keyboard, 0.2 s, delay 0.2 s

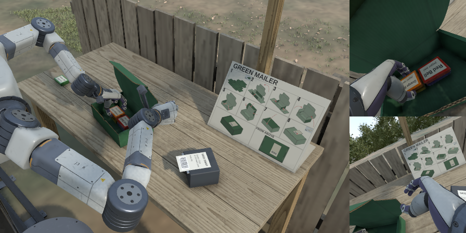R -53 759 969, -23 53 81, 96 0 27, 32, tips 15 23 125, 23 70 125, 6 70 125, -10 40 66, -21 38 59. L -267 910 1132, 7 100 5, -80 9 -60, 45, tips 15 -16 124, 24 -75 125, 7 -76 125, -10 -43 56, -22 -42 50. Base. Camera 956, 0 64 77, 100 1 0

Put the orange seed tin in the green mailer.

L> z13 thumb 0 6 0 index 0 -6 0 middle 0 -7 0 ring 0 1 2
